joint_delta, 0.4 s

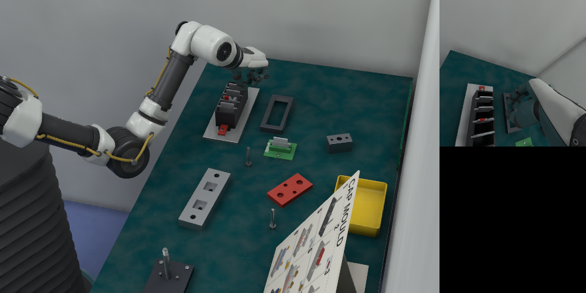R joints 47 13 96 14 -92 3, 633 -304 108, 11 2 -99, 99 -2 11, 6, tips 16 36 123, 24 57 125, 6 57 125, -10 40 66, -21 39 59. Torso joints 243. Base. Camera -381 -1310 1200, 50 55 -67, 71 -70 -4

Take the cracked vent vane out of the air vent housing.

R450574567752498338503t499498501i500502501m500502501r500500500l500500501 B500500500
